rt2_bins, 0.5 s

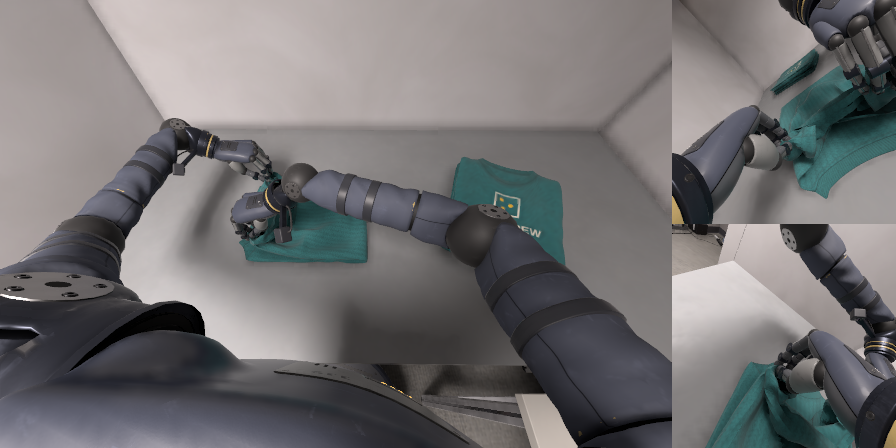R 354 305 71, -4 17 -98, -25 95 17, 0, tips 17 48 121, 24 57 126, 4 55 125, -13 49 121, -27 52 110. L 527 361 72, 12 -40 -91, -26 87 -42, 0, tips 18 -47 121, 20 -59 126, 4 -55 124, -13 -50 121, -27 -52 109. Base. Head 17 57. Camera 117 21 601, 52 16 -84, 29 -96 0

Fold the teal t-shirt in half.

0 128 129 123 128 128 128 255 128 128 128 128 128 128 128 128 128 128 128 128 128 128 128 127 129 123 128 128 128 255 128 128 128 128 128 128 128 128 128 128 128 128 128 128 128 128 128 128 128 128
